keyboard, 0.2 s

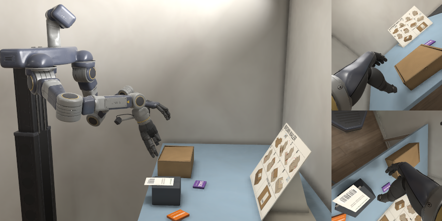R -53 479 1480, 45 77 -45, -3 52 85, 76, tips 15 1 125, 23 92 126, 6 92 125, -10 40 66, -21 39 59. L -39 424 1829, 40 91 -13, -86 42 28, 89, tips 15 5 124, 21 -98 125, 4 -99 125, -13 -99 122, -27 -96 107. Base. Camera 1486, 0 20 98, 100 1 0

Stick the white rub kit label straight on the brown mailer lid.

R> a6 f4 s10 k11 q4 l3 x7 thumb 0 3 0 index 1 -4 0 middle 0 -3 0 L> x1
